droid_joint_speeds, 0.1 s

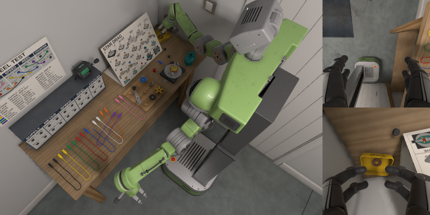R joints 20 39 11 51 152 97 51, 696 -410 105, 33 -9 -94, 18 98 -3, 37, tips 19 -26 131, 18 26 131, -18 26 131, -18 -26 131. L joints 80 -25 79 62 114 156 -146, 151 566 153, 1 0 -100, 100 0 1, 126, tips 18 74 147, 18 -74 147, -18 -74 147, -18 74 147. Torso joints 763. Base. Camera -26 639 1309, 26 -39 -88, -79 -62 4

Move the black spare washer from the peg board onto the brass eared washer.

[-0.06, -0.85, 0.62, 0.74, -0.48, 0.97, -1.05, 0.71, 0.000, 0.000, 0.000, 0.000, 0.000, 0.000, 0.000, 0.000, 0.000, 0.000, 0.000, 0.000, -0.01, 0.00, 0.00, 0.00, 0.00, 0.00, 0.00, 0.00, 0.000, 0.000, 0.000, 0.000, 0.000, 0.000, 0.000, 0.000, 0.000, 0.000, 0.000, 0.000, 0.000, 0.000, 0.000, 0.00]
